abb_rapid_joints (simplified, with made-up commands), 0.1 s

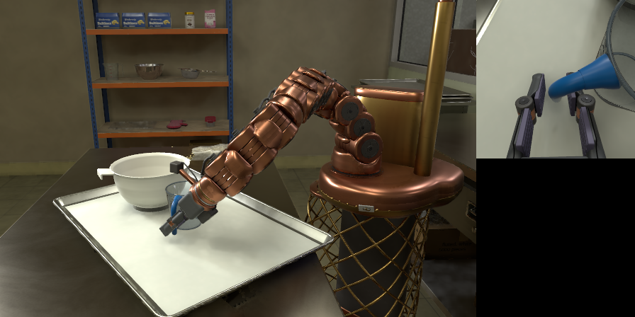R joints 33 20 -30 9 -20 26 102, 738 -117 39, 20 -67 -71, -97 -26 -3, 25. Torso joints 594. Camera 1277 603 488, -70 -65 -30, -68 73 -1
MoveAbsJ [33.3,20.2,-29.6,8.6,-20.0,25.6,102.5], v10, fine, tool0;
g_MoveTo 25.1;
Set_torso [594.0];

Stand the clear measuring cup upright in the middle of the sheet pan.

g_MoveTo 33.6;
